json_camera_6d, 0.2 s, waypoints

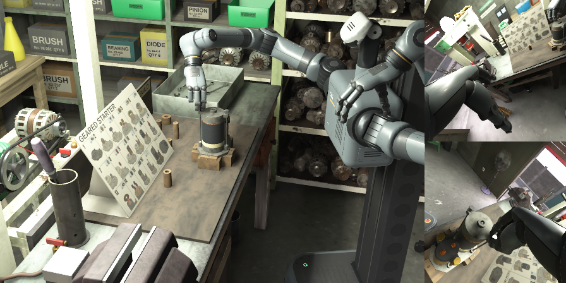R -42 -125 1886, 1 89 46, 9 45 -89, 6, tips 17 37 123, 25 60 125, 6 58 125, -13 40 63. L 373 -74 1335, 1 87 49, 100 -5 7, 96, tips 17 13 122, 29 -106 123, 6 -107 125, -18 -107 121. Base. Camera 1848, -1 -87 -49
{"right": {"position": [-0.042, -0.125, 1.886], "rotation": [0.996, -0.049, 0.076, 0.090, 0.455, -0.886], "gripper": 0.006, "thumb": [0.017, 0.037, 0.123], "index": [0.025, 0.060, 0.125], "middle": [0.006, 0.058, 0.125], "ring": [-0.013, 0.040, 0.063]}, "left": {"position": [0.373, -0.074, 1.335], "rotation": [-0.083, -0.487, 0.869, 0.996, -0.050, 0.067], "gripper": 0.096, "thumb": [0.017, 0.013, 0.122], "index": [0.029, -0.106, 0.123], "middle": [0.006, -0.107, 0.125], "ring": [-0.018, -0.107, 0.121]}, "base": [0.000, 0.000, 0.000]}

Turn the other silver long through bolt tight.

{"right": {"position": [-0.042, -0.126, 1.885], "rotation": [0.967, 0.129, -0.220, -0.254, 0.440, -0.861], "gripper": 0.000, "thumb": [0.019, 0.059, 0.114], "index": [0.024, 0.048, 0.120], "middle": [0.006, 0.047, 0.119], "ring": [-0.013, 0.040, 0.060]}, "left": {"position": [0.373, -0.074, 1.335], "rotation": [-0.083, -0.486, 0.870, 0.996, -0.050, 0.067], "gripper": 0.096, "thumb": [0.017, 0.013, 0.122], "index": [0.029, -0.106, 0.123], "middle": [0.006, -0.107, 0.125], "ring": [-0.018, -0.107, 0.121]}, "base": [0.000, 0.000, 0.000]}
